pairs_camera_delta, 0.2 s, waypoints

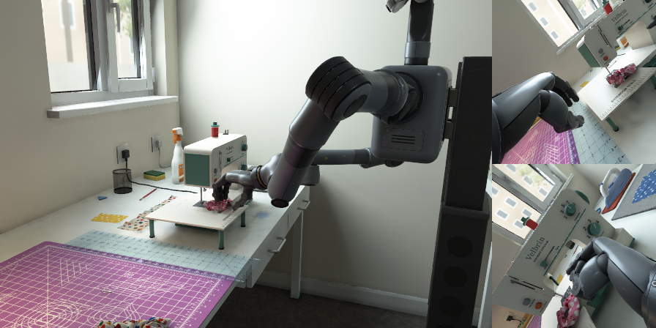R 12 36 1487, -93 10 -36, -36 -8 93, 0, tips 24 44 81, 24 48 124, 6 44 75, -13 40 67. L -46 106 1162, -39 80 46, 72 58 -38, 30, tips 17 -24 123, 26 -70 125, 6 -70 124, -15 -70 121. Base. Camera 549, 1 -97 -23

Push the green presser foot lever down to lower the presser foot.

R: position x=+7 y=-1 z=+1 rotation rx=-0.4 ry=+0.7 rz=-0.6 thumb thumb_x=+0 thumb_y=+0 thumb_z=+0 index index_x=+0 index_y=-1 index_z=+0 middle middle_x=+0 middle_y=+0 middle_z=+1 ring ring_x=+0 ring_y=+0 ring_z=+1 | L: position x=+0 y=+0 z=+0 grip=-1 thumb thumb_x=+0 thumb_y=+0 thumb_z=+0 index index_x=+0 index_y=+0 index_z=+0 middle middle_x=+0 middle_y=+1 middle_z=+0 ring ring_x=+0 ring_y=+0 ring_z=+0 | base forward=+0 left=+0 turn_left=+0.0
